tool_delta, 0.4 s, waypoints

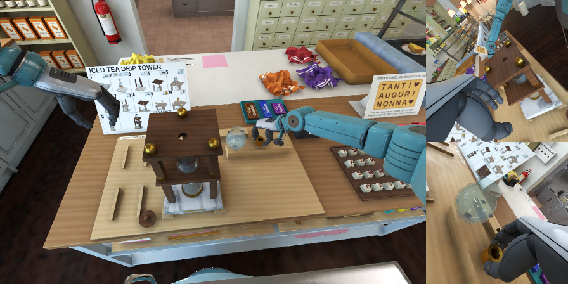R 198 599 494, 0 100 -1, -58 1 81, 27, tips 15 27 123, 23 69 125, 6 69 124. L -271 320 323, 0 100 0, -94 0 -35, 36, tips 16 -21 124, 24 -72 125, 6 -72 125. Base. Camera 1443, 0 78 63, 100 0 0

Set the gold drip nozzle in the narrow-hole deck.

R500500469500500500485t501511498i499493499m500496499 L500500500500500500499t501501500m500500500 B500500500
